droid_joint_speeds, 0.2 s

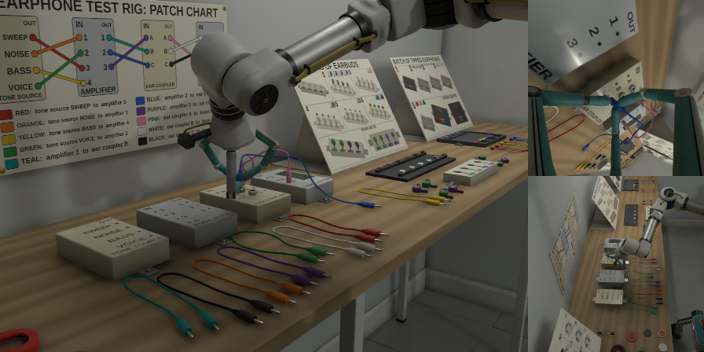R joints 108 27 -117 100 67 -89 131, 714 -207 50, 33 -48 -81, 46 -67 59, 12, tips 0 -16 165, 9 5 166, -9 4 166. Torso joints 258. Base. Camera 68 509 318, 62 -75 -25, -77 -64 0

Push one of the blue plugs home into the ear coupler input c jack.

[-0.01, 0.00, 0.00, -0.01, -0.01, 0.01, 0.00, 1.00, 0.000, 0.000, 0.000, 0.000, 0.000, 0.000, 0.000, 0.000, 0.000, 0.000, 0.000, 0.000, 0.00]
